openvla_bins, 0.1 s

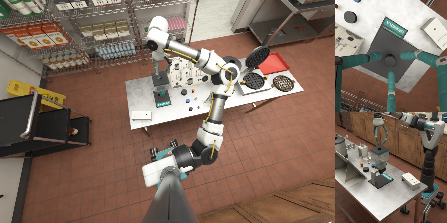R -49 -258 768, -3 36 93, -97 21 -11, 40, tips 0 -27 199, 23 13 199, -23 14 200. Camera 1005, 0 -36 -93

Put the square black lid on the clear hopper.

131 134 122 128 128 128 58 128 128 128 128 128 128 128 128 128
